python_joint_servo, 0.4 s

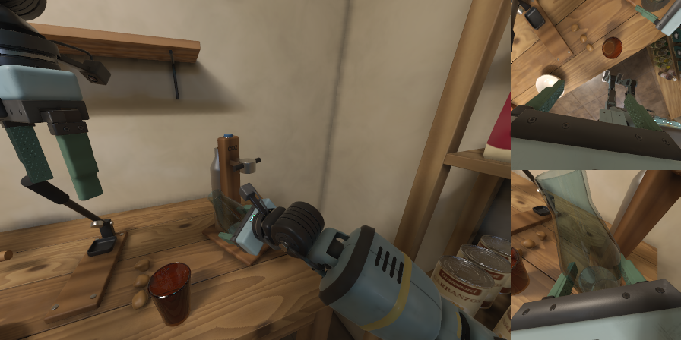R joints 106 -3 -68 81 -124 45 -15, 558 251 137, 35 83 -43, 89 -15 44, 71. L joints 40 130 29 110 142 -105 35, 315 348 336, 0 0 -100, 0 -100 0, 110. Torso joints 345. Camera 220 38 426, 86 38 -34, 41 -91 0
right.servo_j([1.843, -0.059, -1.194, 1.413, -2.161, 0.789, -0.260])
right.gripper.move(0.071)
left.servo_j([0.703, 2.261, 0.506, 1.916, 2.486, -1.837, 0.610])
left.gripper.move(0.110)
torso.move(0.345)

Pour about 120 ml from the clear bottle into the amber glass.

right.servo_j([1.866, -0.064, -1.221, 1.443, -2.185, 0.816, -0.280])
right.gripper.move(0.061)
